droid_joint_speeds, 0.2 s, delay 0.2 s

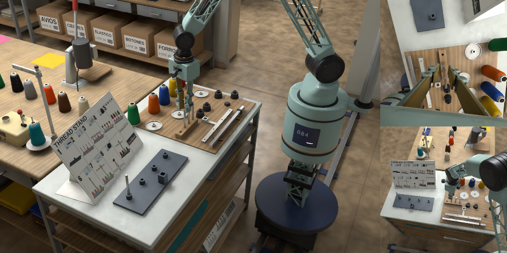R joints 52 30 116 0 34 -37, 437 -521 163, 0 0 -100, -26 -97 0, 32. Torso joints 145. Camera 1784 256 1155, -71 -40 -58, -48 88 0

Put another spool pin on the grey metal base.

[0.00, 0.08, 0.04, 0.00, -0.11, 0.00, 0.82, 0.000]
